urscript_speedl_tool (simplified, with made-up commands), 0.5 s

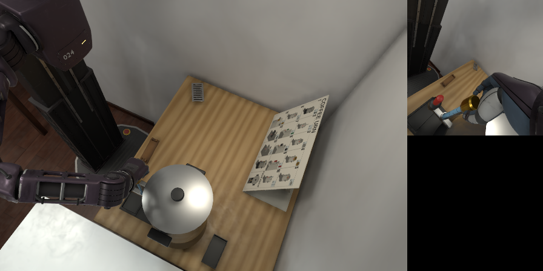R -165 821 289, 0 100 0, 30 0 95, 22, tips 13 15 105, 12 64 106, 5 36 62, -8 34 56, -18 33 50. Base. Camera 1152, 4 88 47, 100 -5 0

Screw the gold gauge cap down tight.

speedl(in_tool([0.002, -0.001, 0.001, 0.00, -0.01, -1.23]), a=5)
rq_move(184)
set_thumb([0.000, 0.000, 0.000])
set_index([0.000, 0.000, 0.000])
set_middle([0.000, 0.000, 0.000])
set_ring([0.000, 0.000, 0.000])
set_little([0.000, 0.000, 0.000])
set_base([0.000, 0.000, 0.000])
